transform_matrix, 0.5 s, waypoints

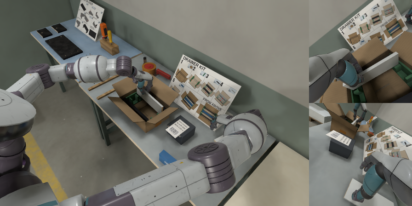R 929 -186 66, -2 2 -100, 19 98 1, 88, tips 21 3 153, 29 112 155, 6 112 154. L 791 285 141, -2 1 -100, -100 4 2, 5, tips 20 -46 153, 26 -72 154, 6 -72 154. Base. Camera 204 -479 1009, 46 53 -71, 75 -66 0
right matrix: -0.982 0.189 -0.016 0.929 0.189 0.982 0.018 -0.186 0.019 0.014 -1.000 0.066; gripper: 0.088; thumb: 0.021 0.003 0.153; index: 0.029 0.112 0.155; middle: 0.006 0.112 0.154
left matrix: -0.045 -0.999 -0.018 0.791 -0.999 0.044 0.011 0.285 -0.011 0.019 -1.000 0.141; gripper: 0.005; thumb: 0.020 -0.046 0.153; index: 0.026 -0.072 0.154; middle: 0.006 -0.072 0.154
base: 0.000 0.000 0.000

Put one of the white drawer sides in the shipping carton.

right thumb: 0.021 0.004 0.153; index: 0.029 0.111 0.155
left matrix: -0.045 -0.999 -0.017 0.791 -0.999 0.045 -0.027 0.289 0.028 0.016 -0.999 0.137; gripper: 0.000; thumb: 0.024 -0.081 0.138; index: 0.029 -0.045 0.142; middle: 0.007 -0.062 0.148
